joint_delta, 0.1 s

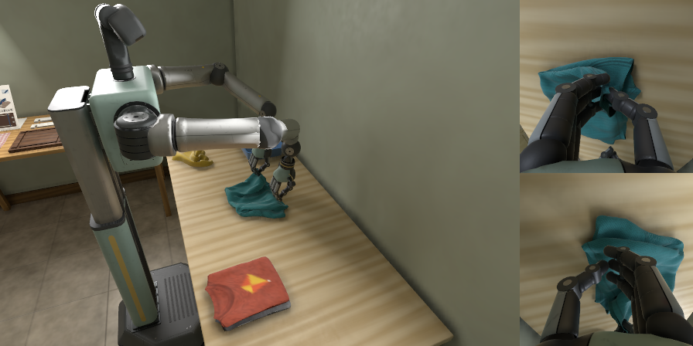R joints 88 13 -114 68 -71 14 -34, 563 -103 79, -16 1 -99, -99 0 16, 0, tips 0 -6 143, 23 6 146, 0 10 148, -23 5 146. L joints 90 14 -115 75 -71 15 -29, 535 98 85, -19 0 -98, 98 0 -19, 1, tips 0 7 143, 23 -4 144, 0 -12 147, -23 -4 144. Torso joints 805. Base. Camera 131 -1022 897, 28 77 -57, 94 -34 0

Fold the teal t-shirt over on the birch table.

R497483494465494520482508t500493502i500506501m500502499r500506501 L512516509536495487517499t500494497i500500500m500509497r500499500 B500500500
